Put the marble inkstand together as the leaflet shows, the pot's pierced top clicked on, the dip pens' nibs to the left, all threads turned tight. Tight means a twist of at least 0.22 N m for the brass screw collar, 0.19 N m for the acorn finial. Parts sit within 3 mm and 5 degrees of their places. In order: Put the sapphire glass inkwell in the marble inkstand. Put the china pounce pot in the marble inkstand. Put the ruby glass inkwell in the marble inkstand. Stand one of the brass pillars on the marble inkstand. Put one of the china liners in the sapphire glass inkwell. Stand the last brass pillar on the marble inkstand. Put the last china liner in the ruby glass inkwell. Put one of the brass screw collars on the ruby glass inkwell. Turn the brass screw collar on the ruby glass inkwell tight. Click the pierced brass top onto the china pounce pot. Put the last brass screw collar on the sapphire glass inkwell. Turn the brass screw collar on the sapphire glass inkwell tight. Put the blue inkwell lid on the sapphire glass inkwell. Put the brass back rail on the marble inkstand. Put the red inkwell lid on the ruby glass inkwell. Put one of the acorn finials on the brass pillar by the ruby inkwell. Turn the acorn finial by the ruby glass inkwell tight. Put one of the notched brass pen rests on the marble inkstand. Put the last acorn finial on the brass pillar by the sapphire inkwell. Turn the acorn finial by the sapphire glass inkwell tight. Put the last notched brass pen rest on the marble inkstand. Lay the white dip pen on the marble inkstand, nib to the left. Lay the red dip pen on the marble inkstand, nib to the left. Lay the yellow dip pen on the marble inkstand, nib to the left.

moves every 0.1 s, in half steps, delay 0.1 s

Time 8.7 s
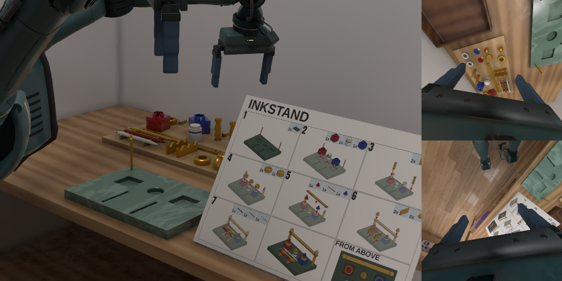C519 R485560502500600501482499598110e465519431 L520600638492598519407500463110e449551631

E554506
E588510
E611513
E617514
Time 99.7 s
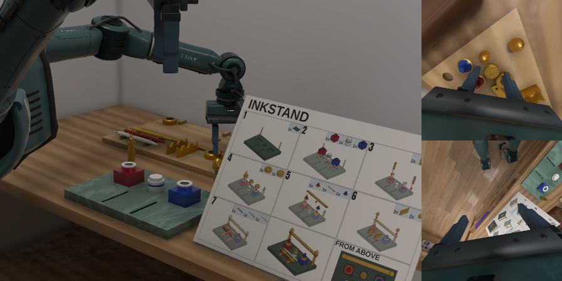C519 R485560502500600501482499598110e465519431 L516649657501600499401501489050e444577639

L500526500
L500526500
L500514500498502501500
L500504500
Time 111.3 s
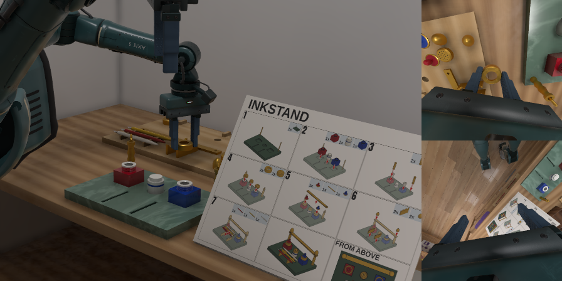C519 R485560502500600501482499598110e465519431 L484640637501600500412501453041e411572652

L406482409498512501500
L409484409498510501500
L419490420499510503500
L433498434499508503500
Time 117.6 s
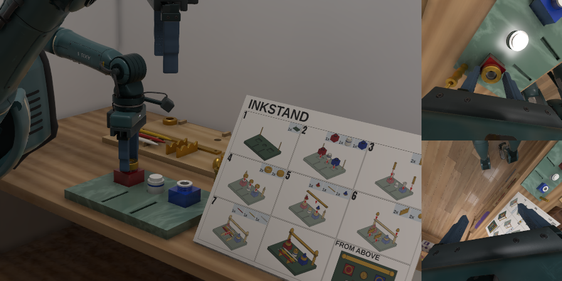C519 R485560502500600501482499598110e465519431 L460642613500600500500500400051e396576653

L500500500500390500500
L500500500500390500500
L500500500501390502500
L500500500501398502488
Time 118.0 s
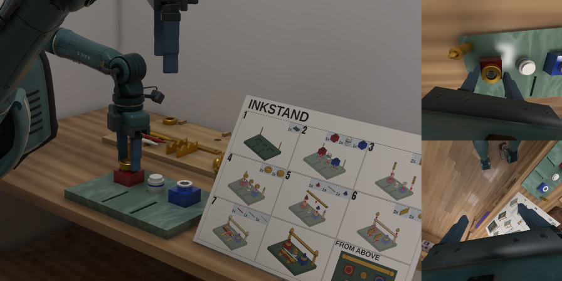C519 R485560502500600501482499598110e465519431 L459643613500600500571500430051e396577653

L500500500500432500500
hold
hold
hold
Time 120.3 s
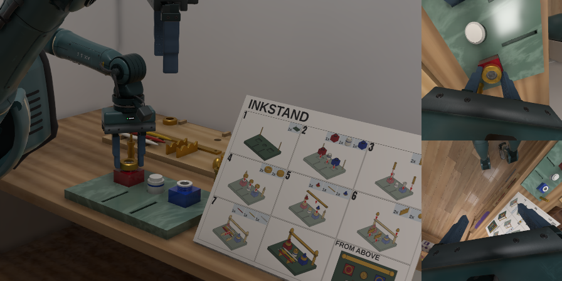C519 R485560502500600501482499598110e465519431 L459643613500600500400500490042e396577653

L502500499500610500500
L500500500500610500500
L500500500500610500500
L500500500500612500500
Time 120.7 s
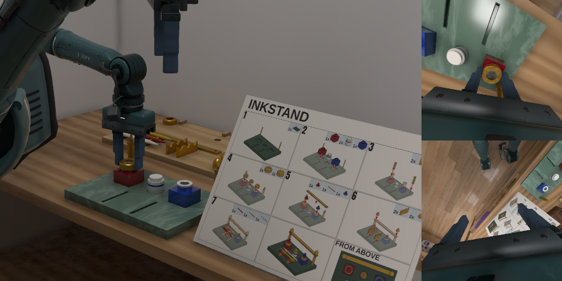C519 R485560502500600501482499598110e465519431 L459643613500600500423500564042e396577653

L501500497500610500500
L501500497500610500500
L502500499500610500500
L500500500500610500500
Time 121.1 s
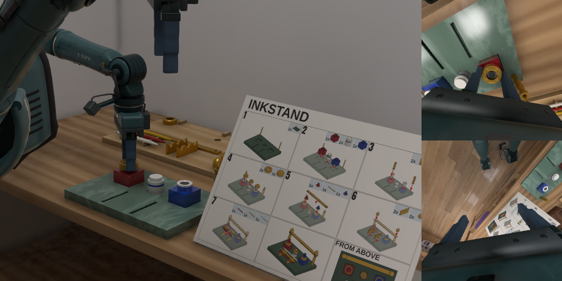C519 R485560502500600501482499598110e465519431 L459643613500600500491500600042e397577653

L500500500499604498509
L500500500500566500500
L500500500500526500500
hold
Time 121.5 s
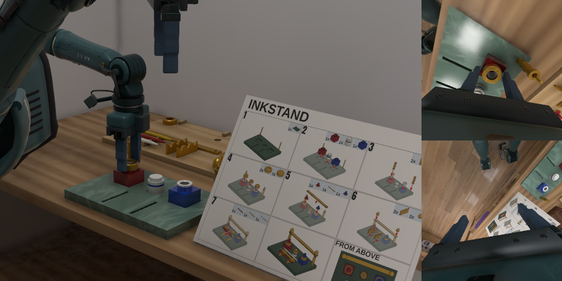C519 R485560502500600501482499598110e465519431 L459643613500600500540500592051e396577653

hold
hold
L500500500500456500500
L500500500498412501500
L500500500498390501500
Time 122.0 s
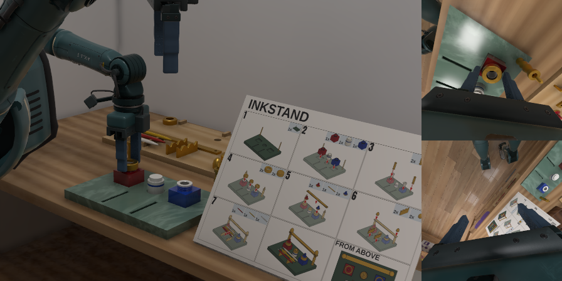C519 R485560502500600501482499598110e465519431 L459643613500600500520500598051e396577653

L500500500500390500500
L500500500501390502500
L500498500500390500500
L500500500500390500500
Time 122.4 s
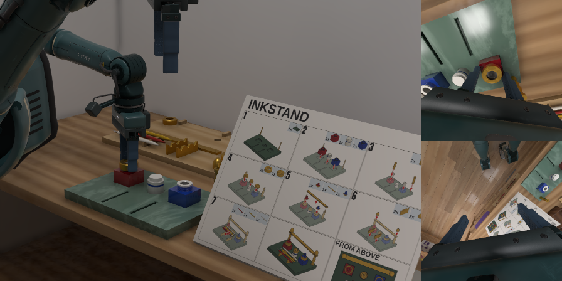C519 R485560502500600501482499598110e465519431 L459643613500600499445500583051e396578653

L500500500500390500500
L500500500500390500500
L500500500500388500500
L500500500500388500500
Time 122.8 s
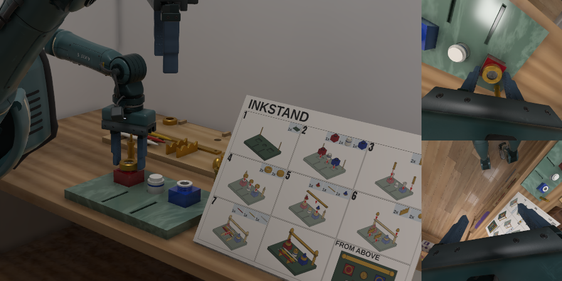C519 R485560502500600501482499598110e465519431 L459643613500600500402500519051e396578653

L500500500500390500500
L500500500500390500500
L500500500500390500500
L500500500500390500500
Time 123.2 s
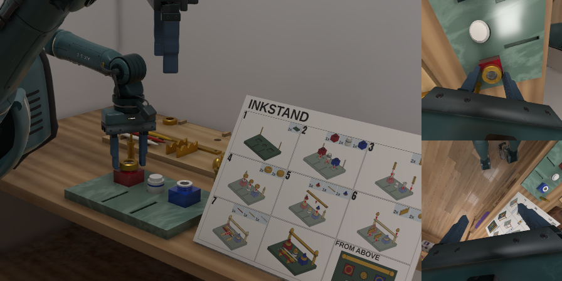C519 R485560502500600501482499598110e465519431 L459643613500600500417500444051e396578653

L500500500500388500500
L500500500500390500500
L500498500500390500500
L500498500501390502500
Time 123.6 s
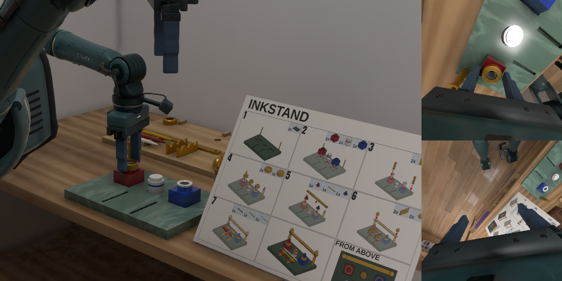C519 R485560502500600501482499598110e465519431 L459643613500600500482500402051e396578653

L500500500501390502500
L500500500500390500500
L500500500500390500500
L500500500500390500500
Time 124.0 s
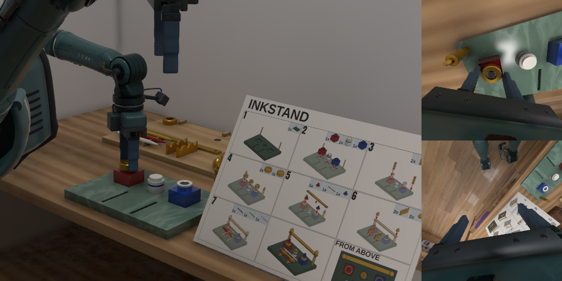C519 R485560502500600501482499598110e465519431 L459643613500600500557500418051e396578653

L500500500500396500488
L500500500500434500500
hold
L500500500500496500500
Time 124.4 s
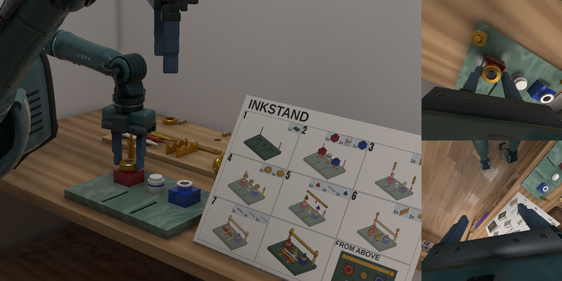C519 R485560502500600501482499598110e465519431 L459643613500600500593500464042e396578653

hold
hold
L500500500500544500500
L500500500500588500500
L500500500500610500500
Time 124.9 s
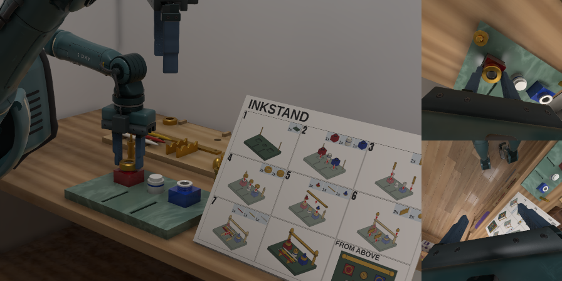C519 R485560502500600501482499598110e465519431 L459643613500600500584500446041e396578653

L500500500500610500500
L500500500500610500500
L500500500500610500500
L500500500500610500500
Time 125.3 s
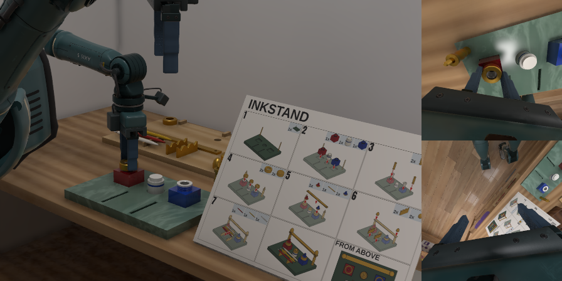C519 R485560502500600501482499598110e465519431 L459643613500600500521500402041e396578653

L500500500499608498500
L500500500499610498500
L500500500500612500500
L502500499500612500500
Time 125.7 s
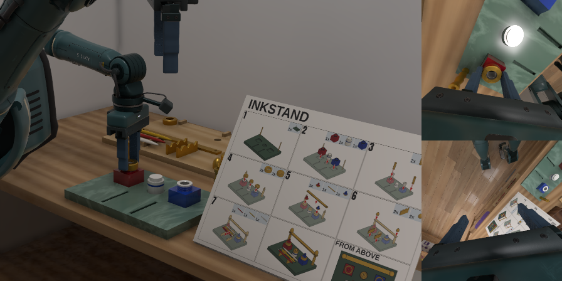C519 R485560502500600501482499598110e465519431 L459643613500600499446499416041e396578653

L502500499500612500500
L500500500499612498500
L500500500499612498500
L502500499500612500500
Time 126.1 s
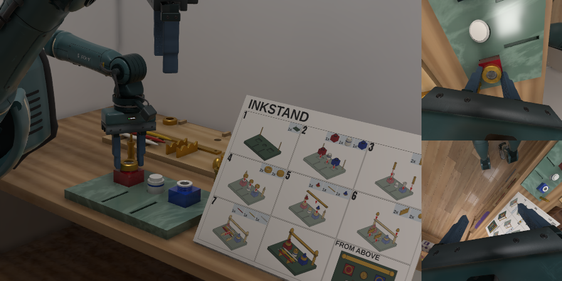C519 R485560502500600501482499598110e465519431 L459643613500600499402500480041e396578653

L502500499500610500500
L502500499500610500500
L502500499499610498500
L502500499497610499500
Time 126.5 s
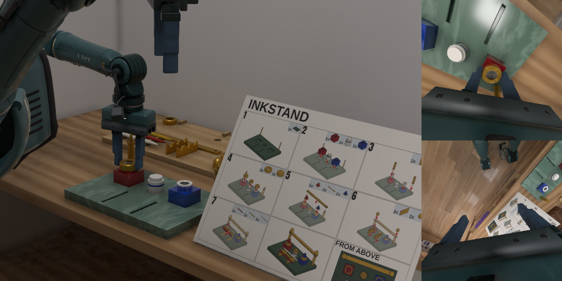C519 R485560502500600501482499598110e465519431 L459643613499600500417499555041e396579653

L502500499497610499500
L502500499500610500500
L502500499499610498500
L502500499499612498500
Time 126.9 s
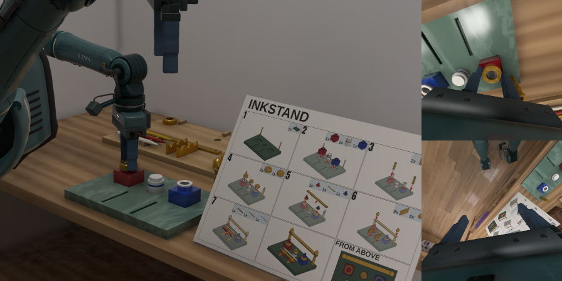C519 R485560502500600501482499598110e465519431 L459643613499600500480500598041e396579653

L500500500499604498509
L502500499500568500500
L500500500
L500500500500504500500
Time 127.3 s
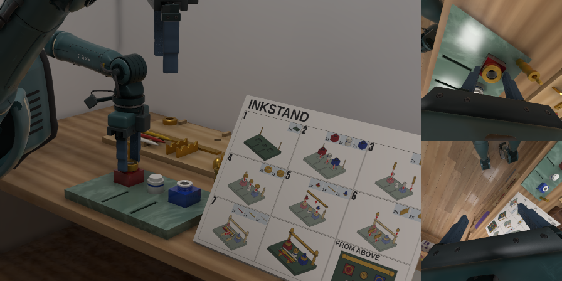C519 R485560502500600501482499598110e465519431 L459643613499600500539501592050e397579653

hold
hold
L500500500500456500500
L500500500500412500500
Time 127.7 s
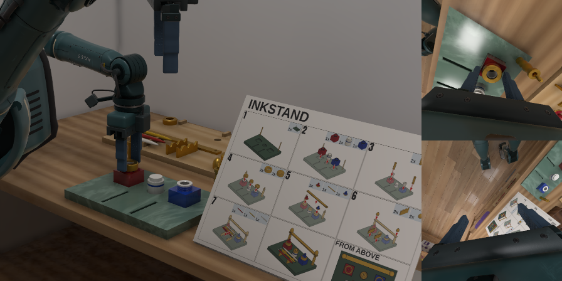C519 R485560502500600501482499598110e465519431 L459643613499600500537501593050e396579653

L500500500500392500500
L500500500500388500500
L500500500500390500500
L500500500500392500500
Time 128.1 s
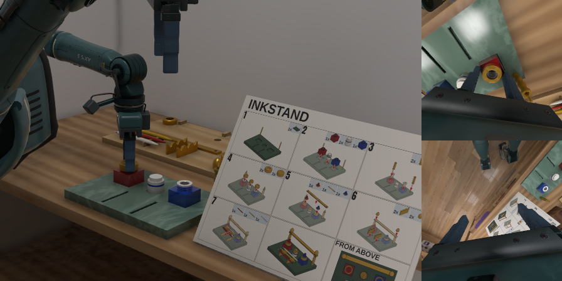C519 R485560502500600501482499598110e465519431 L459643613500600499462501592050e396579653

L500500500500390500500
L500500500500388500500
L498502501500390500500
L498502501500390500500
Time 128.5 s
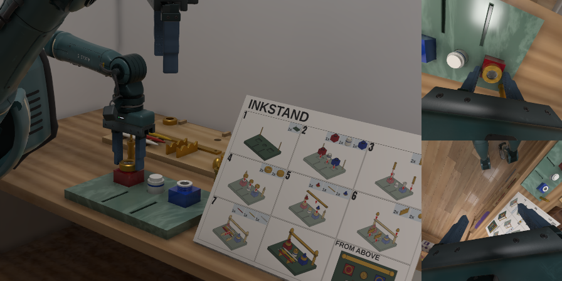C519 R485560502500600501482499598110e465519431 L459643613500600499407500538050e396579653

L500500500501390502500
L500500500501390502500
L500500500500390500500
L500500500502390499500
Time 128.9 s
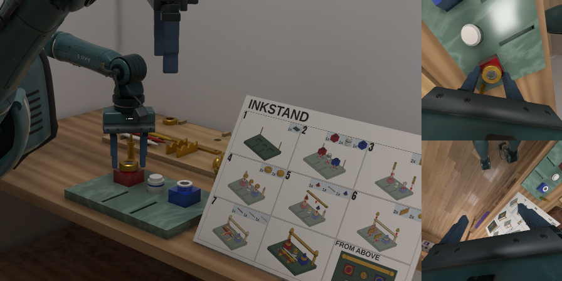C519 R485560502500600501482499598110e465519431 L459643613499600499408499461050e396579653

L500500500500390500500
L500500500500390500500
L500500500500390500500
L500500500500388500500
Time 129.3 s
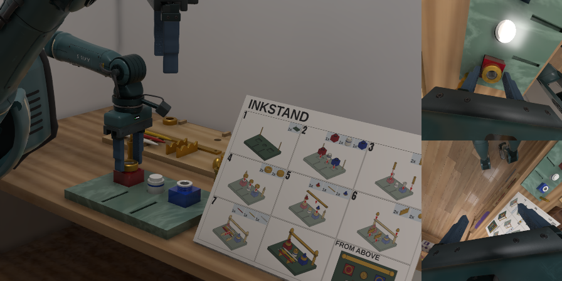C519 R485560502500600501482499598110e465519431 L459643613500600499463499407050e396579653

L500500500500388500500
L500500500501390502500
L500500500501390502500
L500500500500390500500
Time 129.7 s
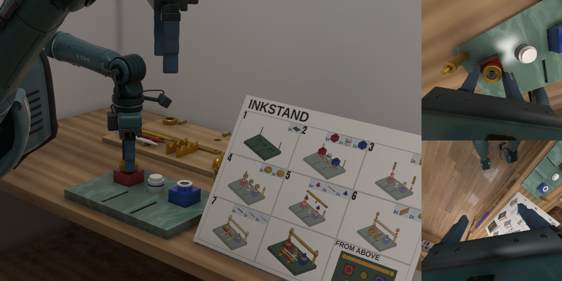C519 R485560502500600501482499598110e465519431 L459643613499600500540500408050e396580653

L498500501500390500500
L500500500500398500488
L500502500500434500500
hold
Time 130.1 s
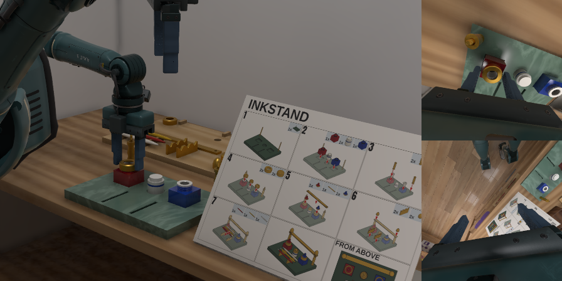C519 R485560502500600501482499598110e465519431 L459643613500600499591500460043e396579653

hold
L500502500500500500500
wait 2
L500502500500544500500
L500502500500588500500
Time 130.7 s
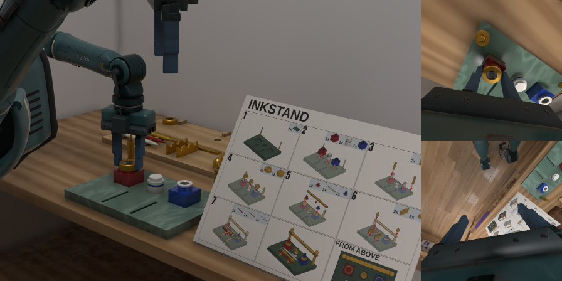C519 R485560502500600501482499598110e465519431 L459643613500600499593500463041e396579653

L500502500500610500500
L500502500500612500500
L500502500500612500500
L500502500500612500500
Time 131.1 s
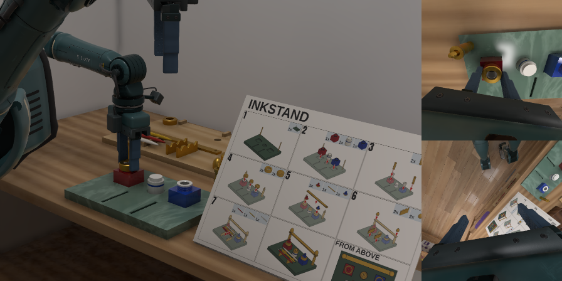C519 R485560502500600501482499598110e465519431 L459643613500600500541500409041e396580653

L500502500499612498500
L500502500499612498500
L500502500500610500500
L500502500500612500500
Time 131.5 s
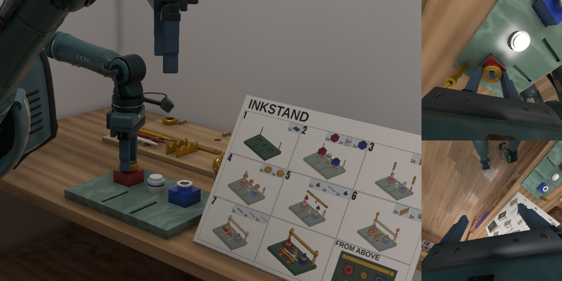C519 R485560502500600501482499598110e465519431 L459643613500600500464500407041e396580653

L500502500499612498500
L500500500499612498500
L500500500500610500500
L500500500500610500500
